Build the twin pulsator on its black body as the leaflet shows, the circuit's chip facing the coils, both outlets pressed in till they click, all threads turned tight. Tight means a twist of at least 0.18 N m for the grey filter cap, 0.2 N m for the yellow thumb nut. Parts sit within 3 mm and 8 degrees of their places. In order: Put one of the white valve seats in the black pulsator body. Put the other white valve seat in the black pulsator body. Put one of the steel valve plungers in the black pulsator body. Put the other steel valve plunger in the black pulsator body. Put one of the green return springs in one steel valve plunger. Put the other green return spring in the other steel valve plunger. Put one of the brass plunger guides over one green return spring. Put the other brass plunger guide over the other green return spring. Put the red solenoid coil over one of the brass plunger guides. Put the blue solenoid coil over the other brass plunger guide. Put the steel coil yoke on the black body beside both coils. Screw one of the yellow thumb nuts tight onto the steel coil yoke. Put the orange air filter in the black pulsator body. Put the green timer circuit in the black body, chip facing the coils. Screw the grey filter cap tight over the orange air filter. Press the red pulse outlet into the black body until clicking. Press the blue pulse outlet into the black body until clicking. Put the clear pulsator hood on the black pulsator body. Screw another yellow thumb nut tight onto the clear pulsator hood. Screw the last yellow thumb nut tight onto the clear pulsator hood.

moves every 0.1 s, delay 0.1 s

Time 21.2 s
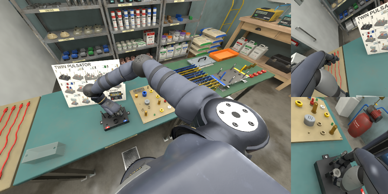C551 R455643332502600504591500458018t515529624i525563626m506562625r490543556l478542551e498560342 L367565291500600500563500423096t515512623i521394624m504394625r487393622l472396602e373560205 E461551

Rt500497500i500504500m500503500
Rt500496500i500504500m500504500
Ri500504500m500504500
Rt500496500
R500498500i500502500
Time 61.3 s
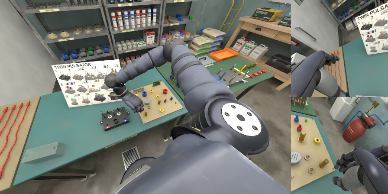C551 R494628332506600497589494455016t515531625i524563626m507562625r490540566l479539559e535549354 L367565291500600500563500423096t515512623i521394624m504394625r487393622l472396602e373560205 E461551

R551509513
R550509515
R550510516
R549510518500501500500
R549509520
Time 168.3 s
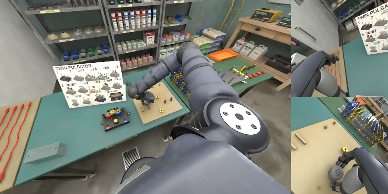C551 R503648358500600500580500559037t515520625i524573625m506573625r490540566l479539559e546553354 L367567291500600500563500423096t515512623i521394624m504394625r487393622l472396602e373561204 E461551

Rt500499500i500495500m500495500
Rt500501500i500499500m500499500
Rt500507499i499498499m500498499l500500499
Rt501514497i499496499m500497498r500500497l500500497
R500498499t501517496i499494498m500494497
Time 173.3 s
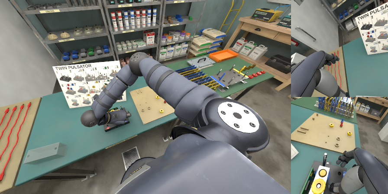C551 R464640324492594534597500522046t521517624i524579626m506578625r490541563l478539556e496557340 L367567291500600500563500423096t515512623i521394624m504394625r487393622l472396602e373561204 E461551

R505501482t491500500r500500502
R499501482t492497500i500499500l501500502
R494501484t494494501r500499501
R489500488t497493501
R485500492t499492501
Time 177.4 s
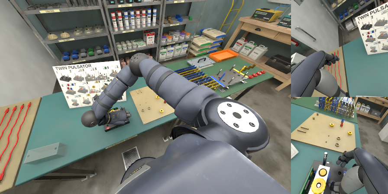C551 R464641324492594534597500523043t520520624i524578626m506578625r490540566l479539559e496557340 L367567291500600500563500423096t515512623i521394624m504394625r487393622l472396602e373561204 E461551

R506501484
R501501483t494496500
R496500484t496494500
R491500487t498493500
R488500490t500492500
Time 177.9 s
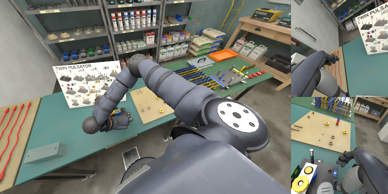C551 R465641316492594533597500523043t512520624i524578626m506578625r490540566l479539559e492559338 L367567291500600500563500423096t515512623i521394624m504394625r487393622l472396602e373561204 E461551

R485500496t502494501
R484500501t503494501
R486501506t504496501
R488501511t505497501
R492500515t506499500
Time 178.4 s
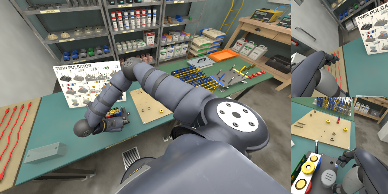C551 R458641316492594533597500523050t511513624i524578626m506578625r490540566l479539559e489560335 L367567291500600500563500423096t515512623i521394624m504394625r487393622l472396602e373561205 E461551

R497500517t506501500
R503500517t505503500
R508500515t504505500
R513500510t502506500
R513500507500499500500t500507500
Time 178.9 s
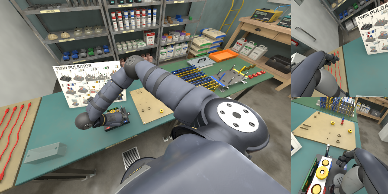C551 R458641323492594533597500523053t518510625i524578626m506578625r490540566l479539559e493558338 L367567291500600500563500423096t515512623i521394624m504394625r487393622l472396602e373561204 E461551

R501500507500491501500t498508500
R488501506499482502500t496508499
R483501500498478502500t496506499
R485500493498478502500t497500500
R490500488499478503500t499497500
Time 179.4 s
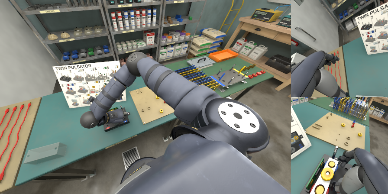C551 R455642325482594528588503547045t516519624i524580626m506578625r490540566l479539559e493555338 L367567291500600500563500423096t515512623i521394624m504394625r487393622l472396602e373561204 E461551

R494500486499477503500
R499500484498477503500t499497500i500489499e506501504
R501499484498479503500t497499500i500483499e510503507
R500499490499486502500i500482499e507501505
Rt499501500i500495500e503501502
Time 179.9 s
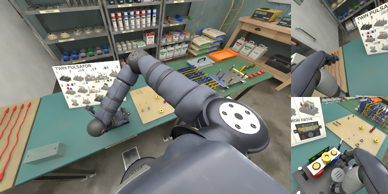C551 R454641318469594517564508576048t515514624i524577625m506578625r490540566l479539559e495554340 L367567291500600500563500423096t515512623i521394624m504394625r487393622l472396602e373561204 E461551

R501500499i500502501
Rt501501500i500505501
hold
R500500500
Rt500505500i500495500m500495500
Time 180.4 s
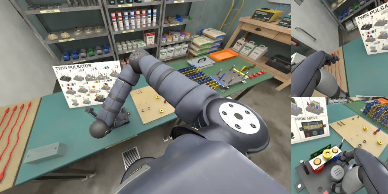C551 R454641317469594516563508578048t515515624i523578626m506578625r490540566l479539559e495554340 L367567291500600500563500423096t515512623i521394624m504394625r487393622l472396602e373561204 E461551

hold
Rt500505500i500495500
Rt500504500i500495500m500495500
Rt500504500i500495500
Rt500504500i500499500m500499500
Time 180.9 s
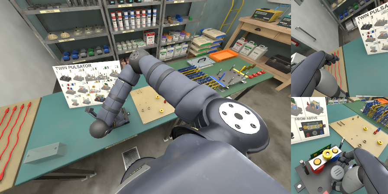C551 R454641318469594516563508577036t515521624i524572626m506573625r490540566l479539559e495554340 L367567291500600500563500423096t515512623i521394624m504394625r487393622l472396602e373561204 E461551

Rt500499500i500498500
Rt501507499i500495499m500496499r500500499l500500499
Rt501515497i499490498m500491498r500500497l500500497
Rt502521495i499487497m499489497
R499500499500510500500r500500497
R498500498500528500500t502521494i498487497m499489497r500500497l501501498
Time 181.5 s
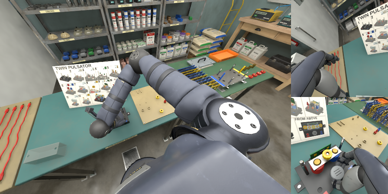C551 R454641317470594518567508574032t515524624i524571626m506571625r490540563l479540557e495555340 L367567291500600500563500423096t515512623i521394624m504394625r487393622l472396602e373561204 E461551

R498500498500542500500l501501498
R497500498500546501500r500500497l501501498
R497500499500546501500r500500497l500500498
R498500499500546501500
R498500499500536500500m500488496r500501498l500500498
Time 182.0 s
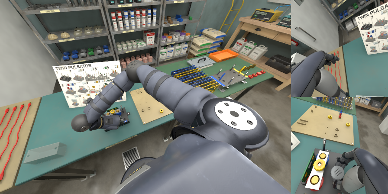C551 R453641318491593535600508502031t511524624i524570626m506571626r490540559l479540553e492565336 L367567291500600500563500423096t515512623i521394624m504394625r487393622l472396602e373561204 E461551

R499500499499518500500t507521495l500501498
hold
Rt511520495r499501499
R501500498500500500500
hold
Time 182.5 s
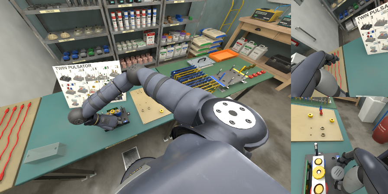C551 R453641317497594535599508486031t510524624i525569626m506571626r490541557l478541552e492567336 L367567291500600500563500423096t515512623i521394624m504394625r487393622l472396602e373561204 E461551

R500500499t512521495r500501499
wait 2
Rt506511498i499494499m500494498
Rt499500500i499500500m500500501
Rt500499500i500501500m500502500
Rt500497500i500502500m500503500r500499500
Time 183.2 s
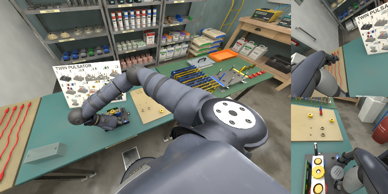C551 R453641317497594535599508486034t510523624i525571626m507573626r490542556l478541551e492567336 L367567291500600500563500423096t515512623i521394624m504394625r487393622l472396602e373561204 E461551

Rt500497500i500503500m500504500
Rt501495500i499506499m500504499r500499502l500499502
Rt503496500i499504499m500502499r500498503l501497503
Rt504498500r500499506l500498505
Rr500500504l500500504
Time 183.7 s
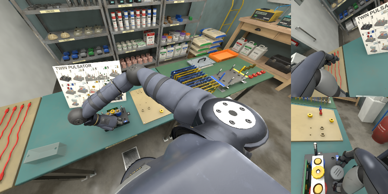C551 R453641317497594535599508486044t513518624i524577625m507577625r490540560l479539554e492567336 L367567291500600500563500423096t515512623i521394624m504394625r487393622l472396602e373561204 E461551

Rr500500503l500500503
R501493500i500499500r500500502e498488501
R501481500r500500502l501499502e495475501
R508476505499502500500r500500502
R524481513497504499500r500500502
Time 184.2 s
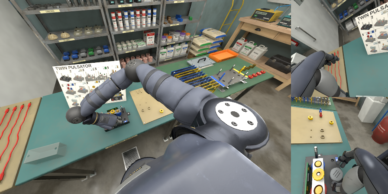C551 R455635318497594535599508485043t514518624i524576625m507577625r490540564l479538558e492560338 L367567291500600500563500423096t515512623i521394624m504394625r487393622l472396602e373561204 E461551

R538490520495506499500r500500502l500501501e535485524
R544498524494507499500e540482524
R546502525494508499500t501500500e544488522
R546502525494507499500e548493520
R546502525494507499500
